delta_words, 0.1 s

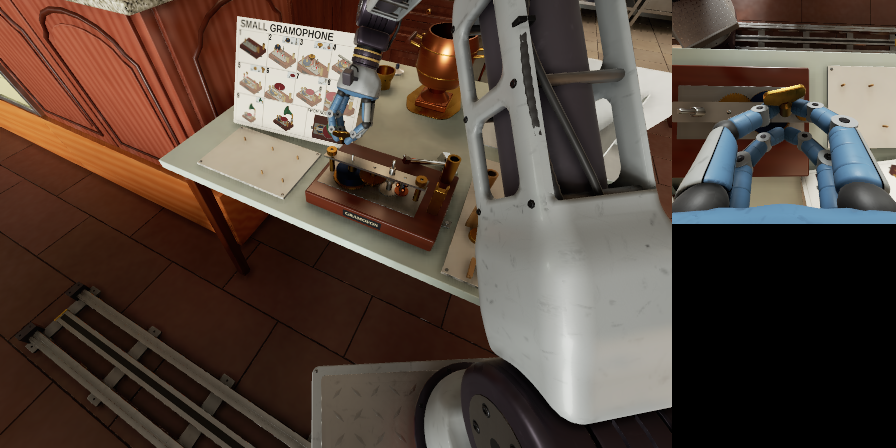R 25 411 576, -24 89 -40, -90 -5 44, 9, tips 18 -11 146, 18 14 146, -18 5 145, -18 -6 145. Base. Head -3 53. Camera 554, 0 79 61, 100 0 0

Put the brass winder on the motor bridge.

R right 21 down 10 near 9 tipnear 9 cw 1 tipleft 2 close 9t500510496i500483493m500486493r500514493 B500500500
